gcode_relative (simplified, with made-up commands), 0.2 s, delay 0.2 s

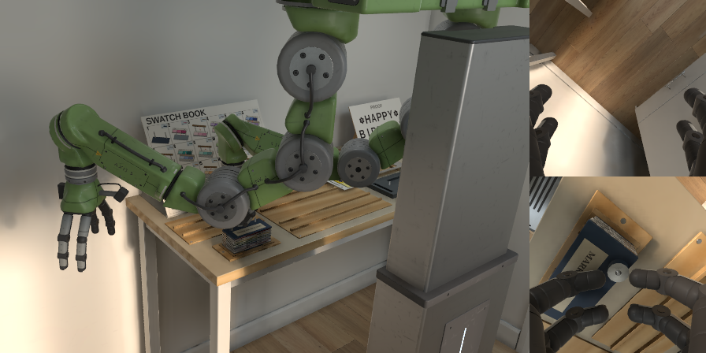R 443 115 60, 5 -5 -100, 75 66 0, 19, tips 18 -17 130, 18 18 130, -18 17 131, -18 -17 130. L 381 510 144, 0 0 -100, -72 69 0, 126, tips 18 72 147, 18 -72 147, -18 -71 147, -18 71 147. Base. Camera -583 791 711, 74 -55 -39, -59 -81 4

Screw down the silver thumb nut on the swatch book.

T1 G91 G1 X1.3 Y7.3 Z-0.3 A0.4 B0.0 C22.2 S18.9
